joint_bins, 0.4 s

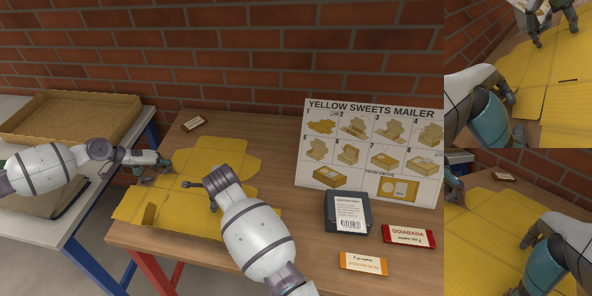R joints 65 31 -49 96 34 -66 44, 790 -70 22, -2 20 -98, 99 11 0, 58, tips 20 4 153, 21 111 155, 9 54 91. L joints 87 44 -81 76 104 -35 -42, 839 184 4, 11 -15 -98, -55 81 -19, 26, tips 24 -26 133, 25 -91 135, 9 -55 93. Torso joints 471. Base. Camera 239 -357 835, 66 28 -69, 28 -95 -12

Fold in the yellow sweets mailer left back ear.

128 128 128 128 128 128 128 126 128 128 128 128 128 128 128 128 128 129 125 126 129 123 130 135 58 128 128 128 128 128 128 128 128 128 128 128 128 128
